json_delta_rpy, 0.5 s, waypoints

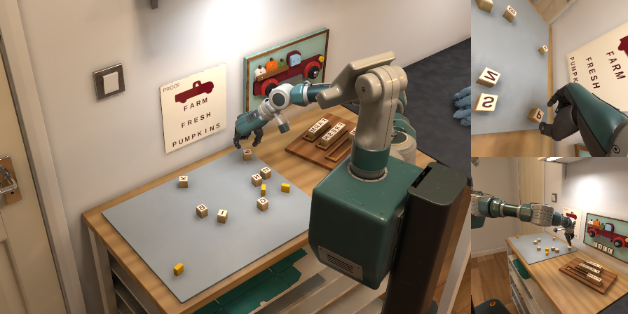R 618 -366 68, 20 -20 -96, 67 75 -1, 22, tips 15 21 124, 15 73 126, 6 43 74, -10 40 66, -22 39 60. Base. Camera -325 937 1220, 48 -64 -60, -80 -61 0

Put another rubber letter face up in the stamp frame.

{"arm": {"position": {"x": -1.2, "y": -0.1, "z": -29.9}, "rotation": {"roll": 0.1, "pitch": 0.1, "yaw": -0.7}, "grip": 0.15, "thumb": {"thumb_x": 0.0, "thumb_y": 5.0, "thumb_z": 0.0}, "index": {"index_x": 0.0, "index_y": -6.0, "index_z": 0.0}, "middle": {"middle_x": 0.0, "middle_y": 0.0, "middle_z": -0.6}, "ring": {"ring_x": -0.1, "ring_y": 0.0, "ring_z": -0.1}, "little": {"little_x": 0.5, "little_y": -0.3, "little_z": 0.0}}, "base": {"forward": 0.1, "left": 0.0, "turn_left": 0.0}}
